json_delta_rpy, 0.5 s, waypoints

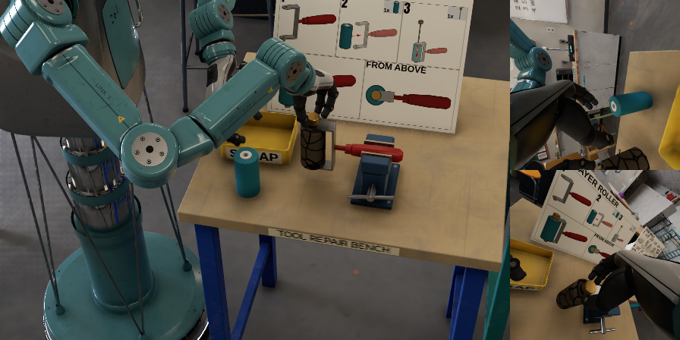R 510 -159 172, 0 -1 -100, 65 76 -1, 31, tips 16 24 124, 24 71 125, 7 70 124. L 378 -164 152, 63 -30 -72, 42 91 0, 66, tips 15 -7 125, 21 -87 126, 4 -88 125. Base. Camera 494 -1429 1245, -6 72 -69, 100 4 -5

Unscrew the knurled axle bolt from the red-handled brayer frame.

{"right": {"position": {"x": 0.2, "y": 1.3, "z": -3.2}, "rotation": {"roll": 1.0, "pitch": -0.1, "yaw": -58.9}, "grip": 0.21, "thumb": {"thumb_x": -0.6, "thumb_y": 4.2, "thumb_z": 0.5}, "index": {"index_x": 0.0, "index_y": -8.5, "index_z": 0.0}, "middle": {"middle_x": 0.0, "middle_y": -4.9, "middle_z": 0.5}}, "left": {"position": {"x": 0.3, "y": 0.2, "z": -0.1}, "grip": 0.69, "thumb": {"thumb_x": 0.2, "thumb_y": 0.3, "thumb_z": 0.0}, "index": {"index_x": 0.0, "index_y": -0.2, "index_z": 0.0}, "middle": {"middle_x": 0.0, "middle_y": -0.7, "middle_z": 0.0}}, "base": {"forward": 0.1, "left": -0.2, "turn_left": 0.0}}
